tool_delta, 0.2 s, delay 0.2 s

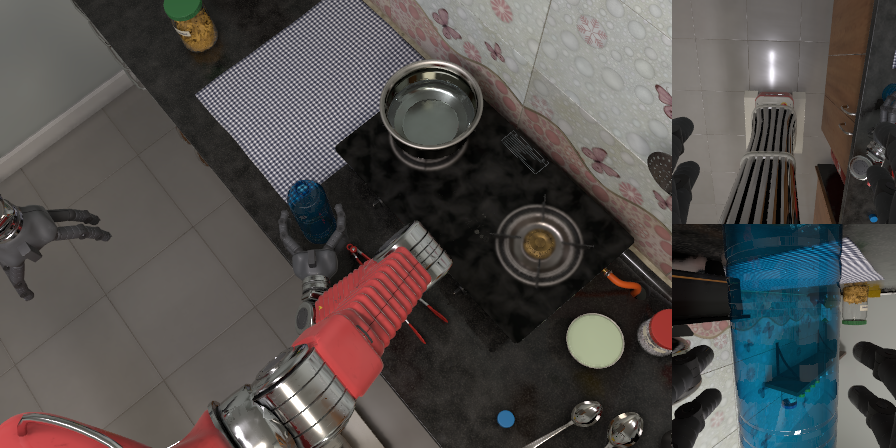R -222 1330 506, -7 13 99, -100 0 -7, 101, tips 19 -59 147, 18 58 147, -18 58 147, -18 -58 147. L -564 947 313, 0 100 0, 78 0 62, 126, tips 18 74 147, 18 -74 147, -18 -74 147, -18 74 147. Camera 1454, -12 93 34, 99 13 0

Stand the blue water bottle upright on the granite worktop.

R494500435500500500514t500493500i500508500m500508500r500493500 L500500500500500500500
